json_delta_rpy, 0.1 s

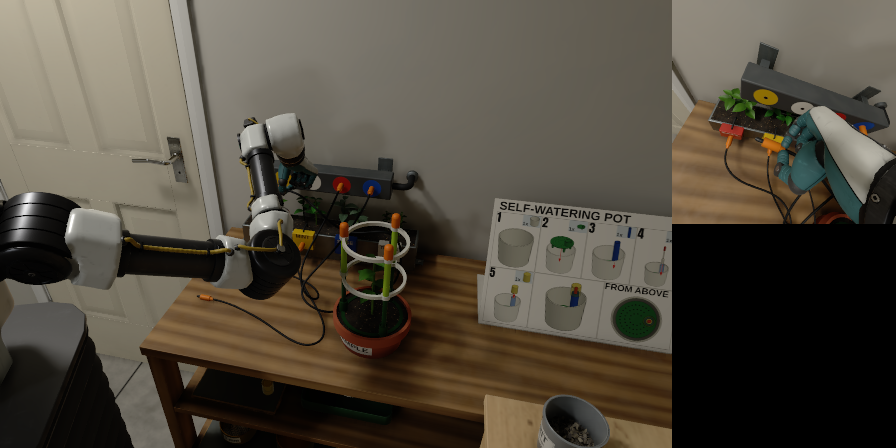R 486 -531 246, 3 26 -97, 80 -59 -14, 0, tips 17 36 106, 19 53 108, 7 45 63, -10 43 56, -22 42 51. Base. Camera -556 -493 823, 83 -13 -54, -15 -99 0

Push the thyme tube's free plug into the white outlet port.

{"arm": {"position": {"x": 1.7, "y": -3.1, "z": -1.5}, "rotation": {"roll": -0.5, "pitch": -0.6, "yaw": -5.3}, "thumb": {"thumb_x": 0.6, "thumb_y": 1.5, "thumb_z": -0.7}}}
